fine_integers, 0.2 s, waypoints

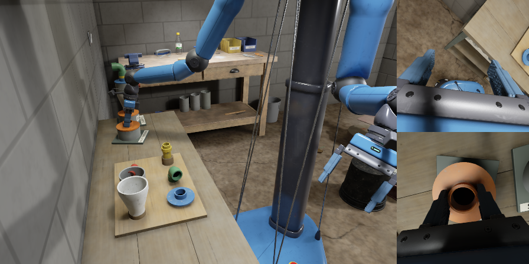R 357 -667 86, 21 -14 -97, -57 -82 0, 49. L 423 324 228, 52 -22 -83, -2 -97 25, 94. Base. Camera 980 416 615, -65 -62 -44, -68 73 -3
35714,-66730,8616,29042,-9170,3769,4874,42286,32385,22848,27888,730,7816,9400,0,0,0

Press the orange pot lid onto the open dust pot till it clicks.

35689,-66699,7815,29042,-9156,3783,3700,42274,32387,22851,27888,730,7821,9400,7,18,1
